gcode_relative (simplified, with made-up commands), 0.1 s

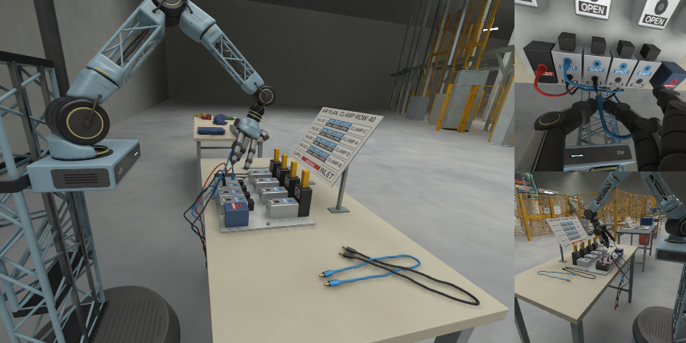R 560 105 1038, -44 -14 -89, 11 -99 10, 6, tips 0 -15 174, 30 94 176, 0 14 177, -30 99 175. Base. Camera 417 -839 1309, 24 92 -32, 97 -23 5

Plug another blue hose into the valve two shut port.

G91 G1 X3.0 Y0.0 Z-11.6 A0.0 B0.0 C0.0 S0.0
